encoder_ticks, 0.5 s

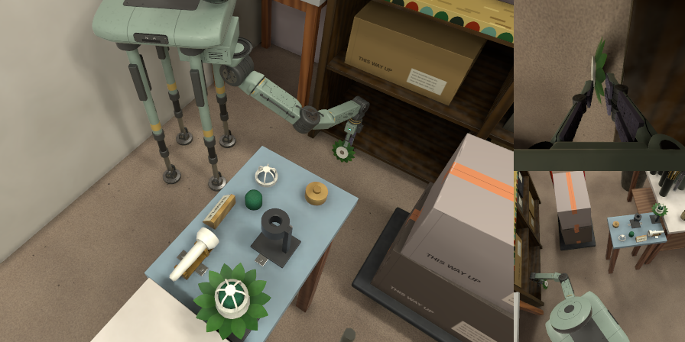R joints 23 63 -95 66 -116 82 -104, 773 114 137, -6 -12 -99, 46 88 -13, 19. Torso joints 237. Base. Camera 490 -1242 1669, -9 58 -81, 99 14 -1
2308,2761,964,2804,729,2986,870,19,237,0,0,2048

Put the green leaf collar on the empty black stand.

2362,2747,951,2854,708,2993,869,16,238,0,0,2048
